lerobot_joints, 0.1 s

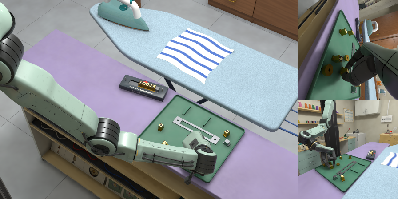R joints 34 32 48 50 -85 -145, 654 -187 31, 54 6 -84, -6 100 3, 3, tips 20 39 148, 21 71 150, 8 52 84, -13 48 75. Torso joints 762. Camera 43 -875 1408, 31 57 -76, 87 -49 -1
{"j1.pos": 34.3, "j2.pos": 31.6, "j3.pos": 47.7, "j4.pos": 49.6, "j5.pos": -85.3, "j6.pos": -145.5, "grip.pos": 3, "thumb_x.pos": 19.6, "thumb_y.pos": 39.4, "thumb_z.pos": 148.3, "index_x.pos": 21.4, "index_y.pos": 70.6, "index_z.pos": 150.0, "middle_x.pos": 7.9, "middle_y.pos": 52.4, "middle_z.pos": 84.4, "ring_x.pos": -13.3, "ring_y.pos": 48.3, "ring_z.pos": 74.5, "t1.pos": 761.9}

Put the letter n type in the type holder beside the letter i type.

{"j1.pos": 34.3, "j2.pos": 31.6, "j3.pos": 47.7, "j4.pos": 49.6, "j5.pos": -85.2, "j6.pos": -145.5, "grip.pos": 0, "thumb_x.pos": 21.6, "thumb_y.pos": 57.3, "thumb_z.pos": 142.4, "index_x.pos": 24.1, "index_y.pos": 53.2, "index_z.pos": 144.1, "middle_x.pos": 7.9, "middle_y.pos": 52.4, "middle_z.pos": 80.4, "ring_x.pos": -13.3, "ring_y.pos": 49.3, "ring_z.pos": 71.5, "t1.pos": 761.9}
